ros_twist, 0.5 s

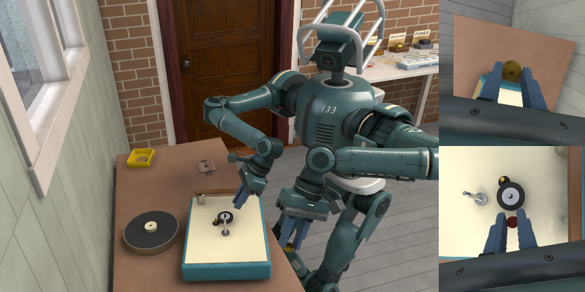R 449 30 138, 46 -17 -87, -37 -93 -1, 15. L 487 313 230, 44 9 -89, 86 -31 40, 27. Base. Camera 885 733 818, -42 -76 -50, -86 51 -6

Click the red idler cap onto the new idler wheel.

right_twist: {linear: {x: 0.040, y: -0.019, z: -0.012}, angular: {x: 0.00, y: 0.00, z: 0.00}}
right_gripper: {position: 0.000}
left_twist: {linear: {x: 0.000, y: 0.000, z: 0.000}, angular: {x: 0.00, y: 0.00, z: 0.00}}
left_gripper: {position: 0.000}
cmd_vel: {linear: {x: 0.000, y: 0.000}, angular: {z: 0.000}}
